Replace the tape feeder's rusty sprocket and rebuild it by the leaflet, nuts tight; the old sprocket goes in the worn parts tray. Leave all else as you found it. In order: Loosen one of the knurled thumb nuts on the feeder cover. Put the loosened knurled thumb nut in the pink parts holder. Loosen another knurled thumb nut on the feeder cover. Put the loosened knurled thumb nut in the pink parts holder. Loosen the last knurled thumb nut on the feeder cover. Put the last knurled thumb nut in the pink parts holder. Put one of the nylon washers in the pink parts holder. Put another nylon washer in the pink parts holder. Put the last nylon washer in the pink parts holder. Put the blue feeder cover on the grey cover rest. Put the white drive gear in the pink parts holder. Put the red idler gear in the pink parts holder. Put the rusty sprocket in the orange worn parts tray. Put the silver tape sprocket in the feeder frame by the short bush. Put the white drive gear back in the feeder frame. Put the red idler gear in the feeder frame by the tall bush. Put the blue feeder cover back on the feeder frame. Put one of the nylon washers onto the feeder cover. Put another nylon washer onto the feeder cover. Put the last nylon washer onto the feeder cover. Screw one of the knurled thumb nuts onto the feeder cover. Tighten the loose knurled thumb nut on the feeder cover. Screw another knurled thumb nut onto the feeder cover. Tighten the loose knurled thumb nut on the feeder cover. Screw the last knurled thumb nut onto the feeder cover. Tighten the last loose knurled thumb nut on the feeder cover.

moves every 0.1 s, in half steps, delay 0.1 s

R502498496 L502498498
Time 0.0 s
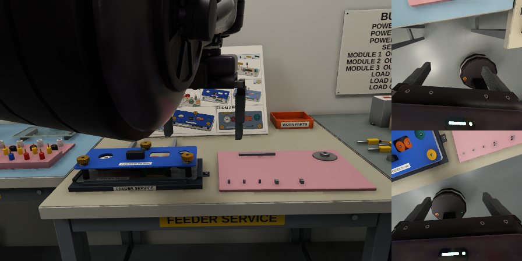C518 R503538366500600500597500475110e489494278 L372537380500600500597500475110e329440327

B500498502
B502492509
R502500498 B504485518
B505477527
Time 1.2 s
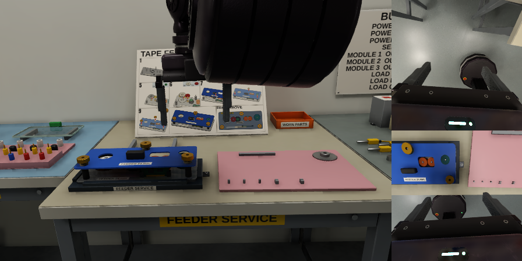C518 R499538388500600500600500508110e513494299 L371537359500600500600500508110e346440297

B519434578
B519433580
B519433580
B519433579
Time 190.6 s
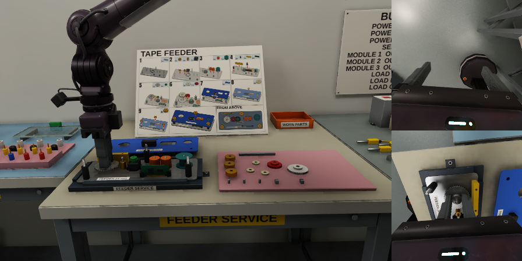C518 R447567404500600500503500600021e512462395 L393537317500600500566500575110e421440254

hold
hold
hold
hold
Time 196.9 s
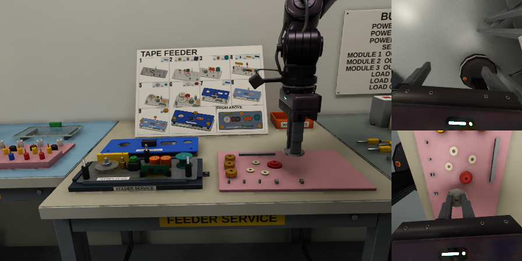C518 R551557398500600500503500600019e608441419 L394537317500600500566500575110e421440255

R381472506
R372490510
R372498505
R373498504
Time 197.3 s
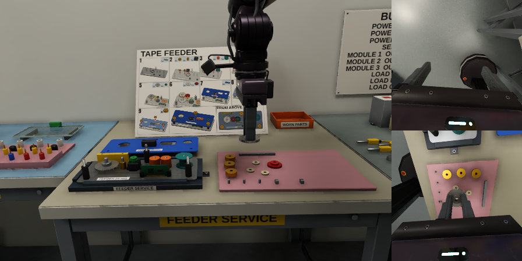C518 R525552400500600500503500600019e591449425 L393537317500600500566500575110e421440255

R376498503
R377498504
R375498505
R374498506e380510477
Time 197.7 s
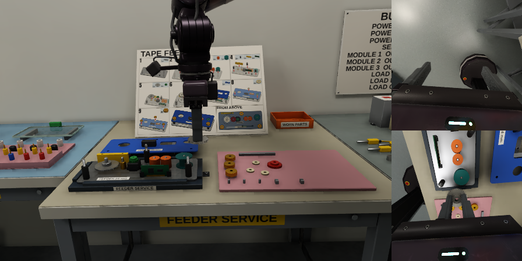C518 R497552401500600500503500600019e566458426 L393537317500600500566500575110e421440254

R375498507e381502471
R375498507e383498461
R376498506
R384502506
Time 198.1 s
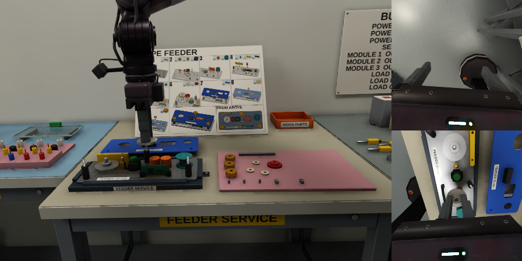C518 R468552403500600499503501600019e540459420 L393537317500600500566500575110e421440254

R395510503e387482425
R424522505e410486428
R460532508e445506437
R490528505e473514460
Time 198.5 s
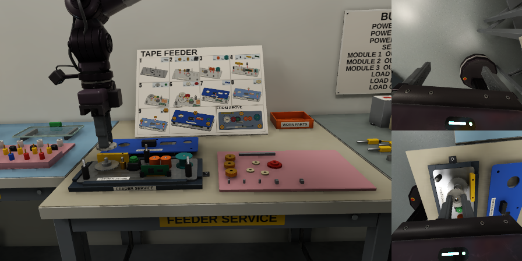C518 R447556404500600500502500600019e517456405 L393538316500600500566500575110e421440254

R503512502
hold
hold
hold
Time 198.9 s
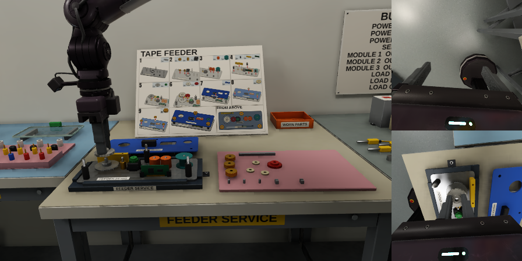C518 R447558404500600500503500600019e515458401 L394537317500600500566500575110e421440254

hold
hold
R507496500
hold
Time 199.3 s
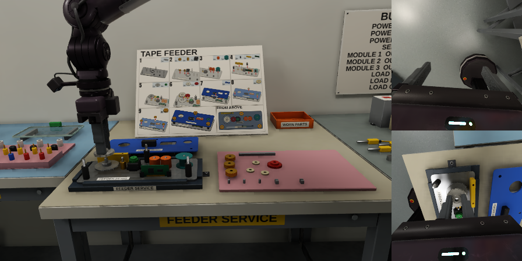C518 R447558404500600500503500600019e515458401 L393538317500600500566500575110e421440254

hold
hold
hold
R506504499
R504510500
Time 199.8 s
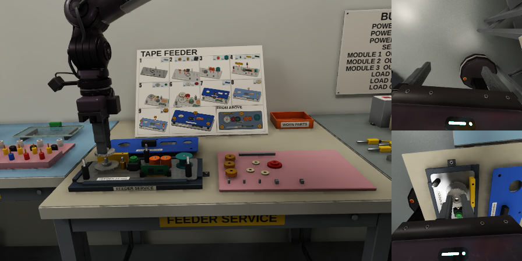C518 R447558404500600500503500600019e515458402 L393537317500600500566500575110e421440254

R504510500
R506506499
R506504499
R506504499
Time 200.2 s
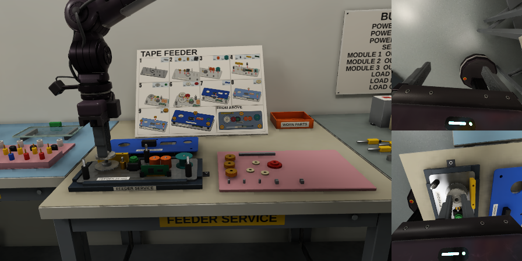C518 R447561404500600500503500600019e514459400 L393537317500600500566500575110e421440254

R506510499
R506516499
R506510499
R504502498
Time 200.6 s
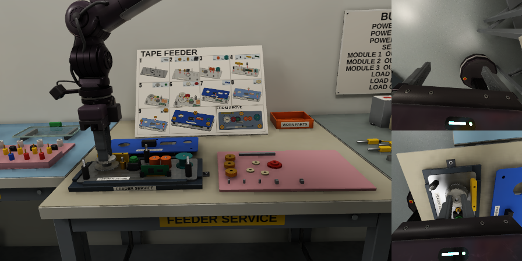C518 R447563404500600500503500600019e513460398 L393537317500600500566500575110e421440254

hold
hold
R506498499500500500511
hold
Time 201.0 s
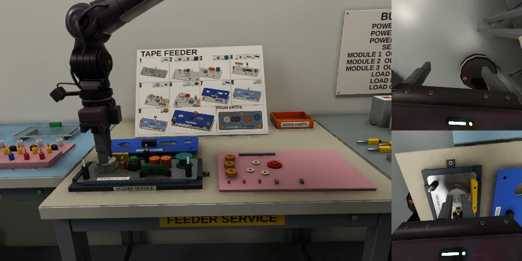C518 R447564404500600500503500600019e513461398 L393537317500600500566500575110e421440254

hold
hold
R506492499
R506472499
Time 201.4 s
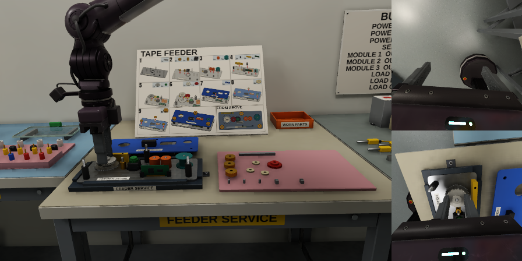C518 R447564404500600500503500600030e513461398 L393537317500600500566500575110e421440254

R512450500
R539446501
R570452501
R595466502
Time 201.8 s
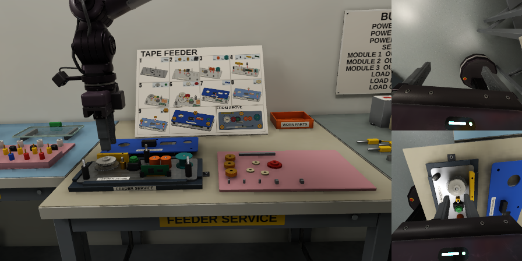C518 R452554404500600500503500600030e519458406 L393538317500600500566500575110e421440254

R612486501
R620496499
R621500498
R619500498
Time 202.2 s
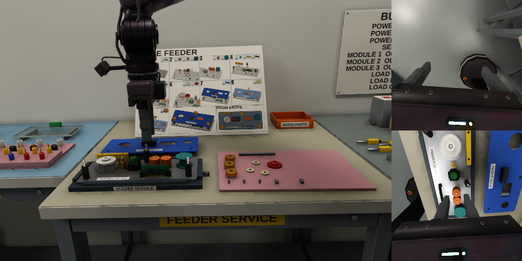C518 R476551405500600500503500600030e541458421 L394537317500600500566500575110e421440254

R619500498
R620500499
R619500501
R619500501
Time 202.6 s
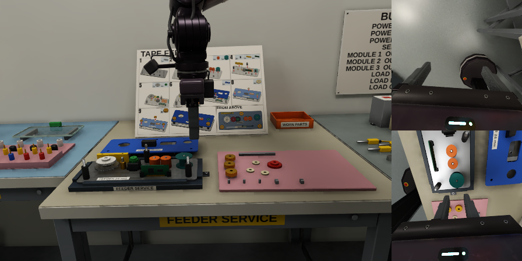C518 R502551404500600500503500600030e565457426 L393537317500600500566500575110e421440254

R619500501
R619502498
R618506500
R608526501
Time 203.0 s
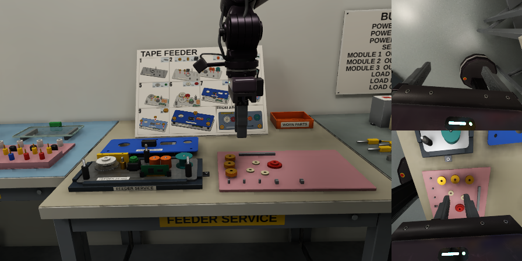C518 R528552404500600500503500600030e589450426 L394537317500600500566500575110e421440254

R592550500
R562558498
R529554499
R507534500
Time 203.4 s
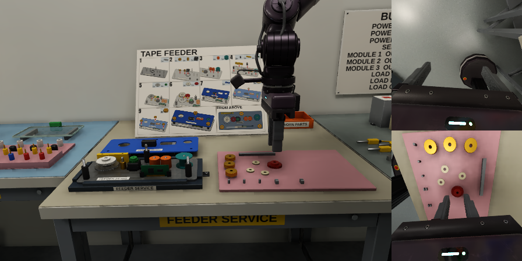C518 R545562404500600500503500600030e602445422 L394537317500600500566500575110e421440254

R503512499
hold
hold
R501512498
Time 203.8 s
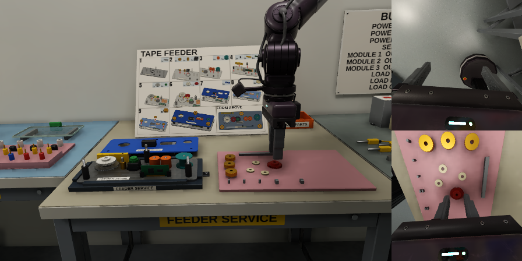C518 R545565405500600500503500600030e601447422 L393537317500600500566500575110e421440254

R501526498
R501526498
R500518500
hold
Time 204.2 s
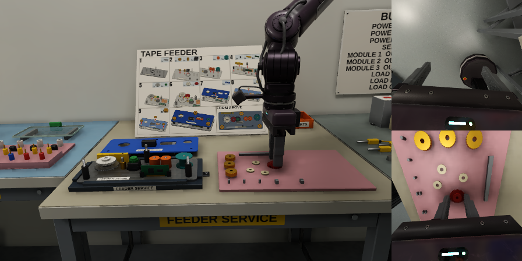C518 R545570404500600500503500600030e600449421 L393537317500600500566500575110e421440254

hold
hold
R501500498500500500470
hold
hold
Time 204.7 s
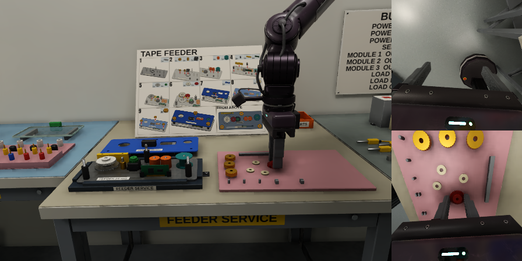C518 R545571404500600500503500600030e599450422 L394537317500600500566500575110e421440254

hold
hold
hold
R503484499
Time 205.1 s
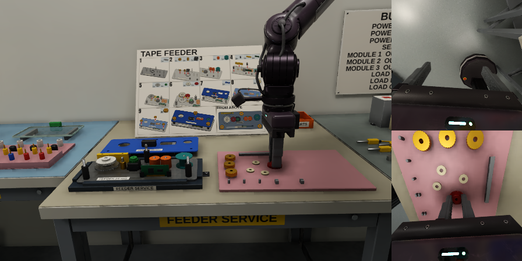C518 R545571404500600500503500600019e599450422 L393537317500600500566500575110e421440254

R501458498
R484434499
R459418498
R430426499
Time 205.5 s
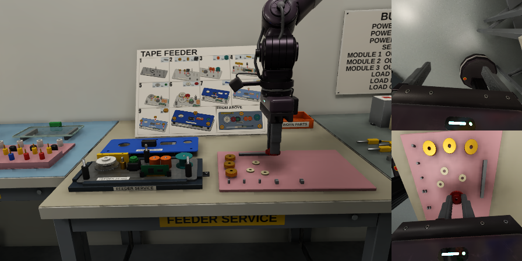C518 R542560404500600500503500600019e601446422 L394537317500600500566500575110e421440254

R402456498
R384480497e396546523
R379492498e385542518
R379498498e384538508
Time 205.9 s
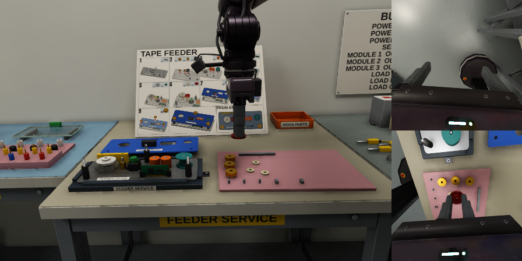C518 R520551404500600500503500600019e588451426 L393537317500600500566500575110e421440255

R381500495e386534498
R383498496e387526489
R383498498e387518482
R382498497e386512474
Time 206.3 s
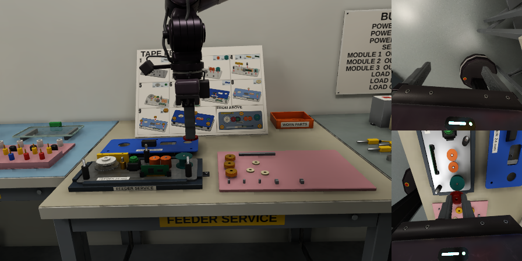C518 R493551404501600500503500600019e563459426 L393537317500600500566500575110e421440254

R382498497e386506467
R383500498
R387508500
R411518499
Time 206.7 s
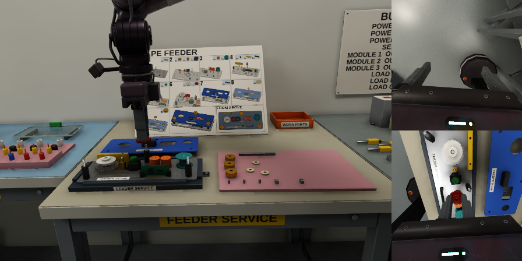C518 R467552404501600499503501600019e538460419 L393538317500600500566500575110e421440254

R453532499
R487532502
R503516502
R505502503
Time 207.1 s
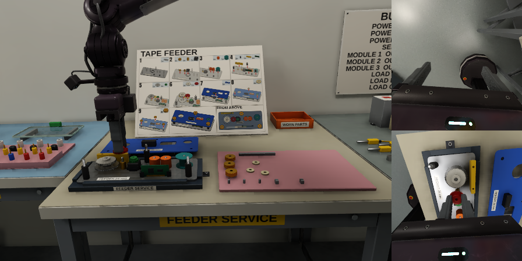C518 R456558404500600500503500600019e525461410 L393538317500600500566500575110e421440254

hold
hold
hold
R504506498
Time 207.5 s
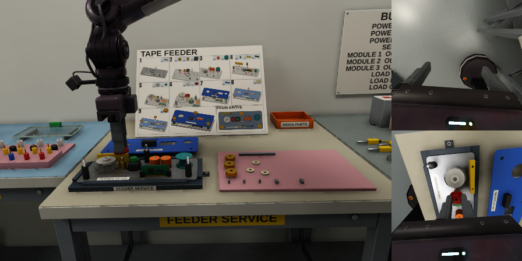C518 R456558404500600500503500600019e525462410 L393537317500600500566500575110e421440254

R506512499
R507510500
R504506500
R503504499
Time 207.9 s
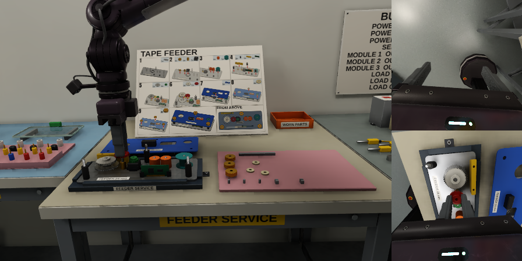C518 R457560404500600500503500600019e525462409 L393537317500600500566500575110e421440254

R503506499
R504512500
R506516499
R506510499
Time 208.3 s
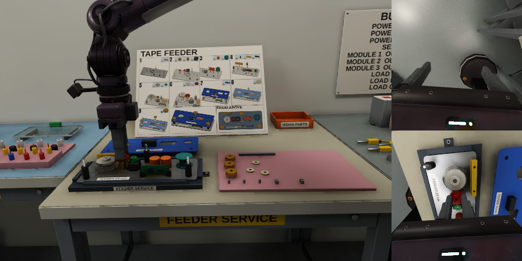C518 R457563404500600500503500600019e525463408 L393537317500600500566500575110e421440254

hold
R503500499
hold
hold
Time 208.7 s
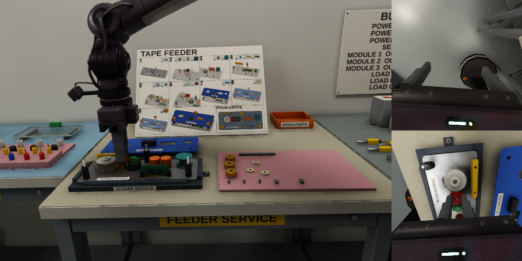C518 R457564404500600500503500600019e525464408 L393537317500600500566500575110e421440254

R504498500502500501510
hold
hold
hold
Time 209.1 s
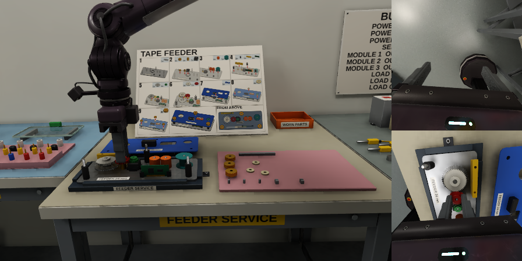C518 R457564404500600501503499600019e525464408 L393537317500600500566500575110e421440254

hold
R503498499
R503494499
R503472499
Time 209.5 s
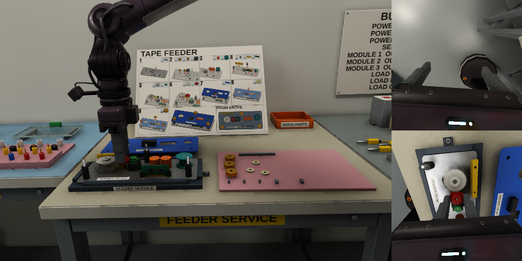C518 R457564404500600501503499600029e525464408 L393537317500600500566500575110e421440254

R506450506
R516444536
R528450569
R536468593
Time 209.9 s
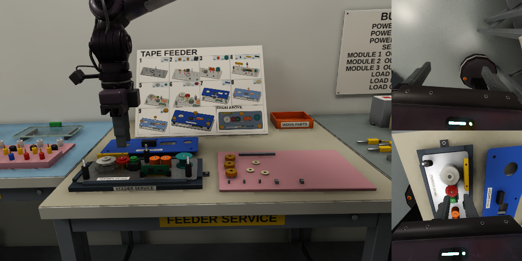C518 R458554409500600501503499600029e528461412 L393537317500600500566500575110e421440254

R539492604
R537516603
R534530589
R524538557500500500500
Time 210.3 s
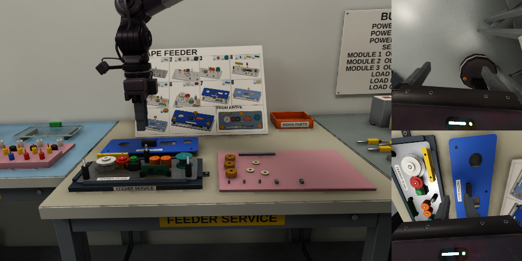C518 R466554431500600500503500600029e534457418 L393537317500600500566500575110e421440254

R512540526
R506524506
R504506500
hold
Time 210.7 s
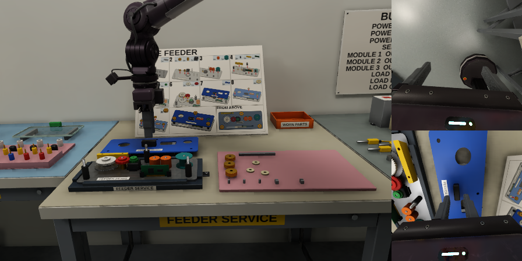C518 R468561437500600500503500600029e532459416 L393537317500600500566500575110e421440254

hold
R504516500
R503534499
R504532498
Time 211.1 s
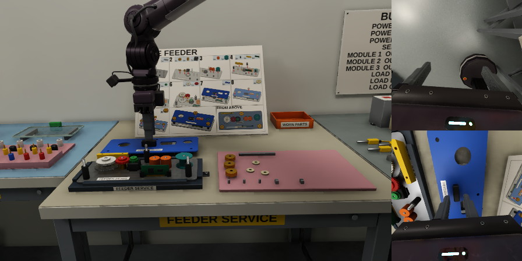C518 R468564438500600500503500600029e531460415 L393537317500600500566500575110e421440254

R504520498
R503508499
R506502499
hold
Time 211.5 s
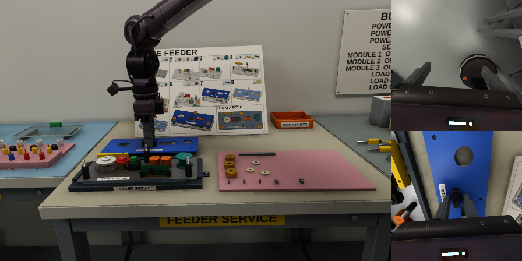C518 R468568438500600500503500600029e528462411 L393537317500600500566500575110e421440254

hold
hold
hold
R504496498500500500471
hold
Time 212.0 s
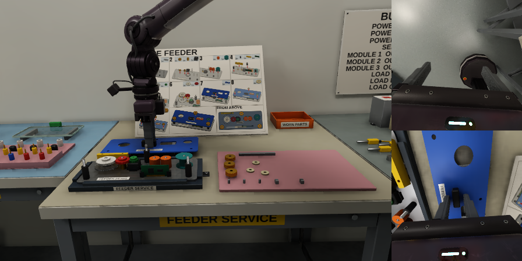C518 R468568438500600500503500600029e528462411 L393537317500600500566500575110e421440254

hold
hold
hold
hold
hold
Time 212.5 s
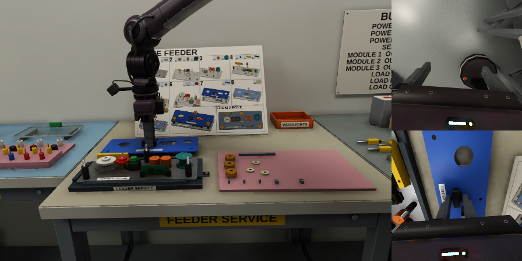C518 R468568438500600500503500600017e528462411 L393537317500600500566500575110e421440254

hold
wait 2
R507482497
R507454497e513476525
R504428486
